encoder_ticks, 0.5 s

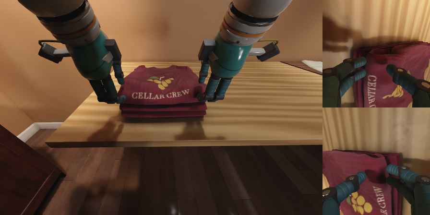R joints 74 51 -70 122 -132 87 87, 464 -117 110, 49 -1 -87, -87 0 -49, 34, tips 0 -26 145, 12 26 147, -12 25 147. L joints 79 53 -76 125 -132 83 93, 453 113 112, 50 -1 -86, 86 1 50, 35, tips 0 26 146, 12 -25 147, -12 -25 147. Torso joints 482. Base. Head 0 38. Camera 195 0 250, 79 0 -62, 0 -100 0
2885,2629,1255,3441,541,3039,3038,34,0,-26,145,12,26,147,-12,25,147,2942,2651,1182,3471,550,2997,3101,35,0,26,146,12,-25,147,-12,-25,147,482,0,0,2048,2049,2481

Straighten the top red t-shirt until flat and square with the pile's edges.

2879,2625,1252,3435,535,3037,3038,34,0,-26,145,12,25,147,-12,25,147,2938,2646,1179,3463,548,2993,3098,34,0,27,146,12,-26,147,-12,-25,147,482,0,0,2048,2049,2481
